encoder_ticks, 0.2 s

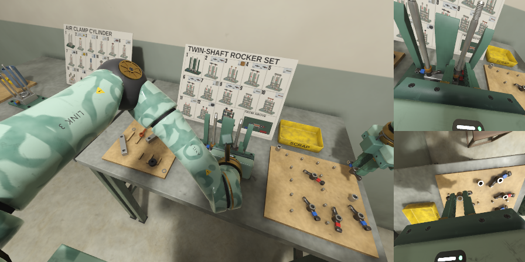R joints 70 51 -61 84 112 -118 -25, 529 -360 89, -1 -1 -100, -100 -4 1, 17. L joints 98 2 -129 111 49 -114 -12, 506 0 101, 94 -7 -34, -7 -100 0, 23. Torso joints 335. Base. Camera 144 22 522, 66 19 -72, 27 -96 0
2848,2630,1349,3003,3327,710,1764,17,3159,2076,578,3314,2610,755,1913,23,335,0,0,2048

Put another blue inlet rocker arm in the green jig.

2851,2627,1348,3005,3330,705,1761,13,3160,2077,581,3321,2615,749,1914,23,335,0,0,2048
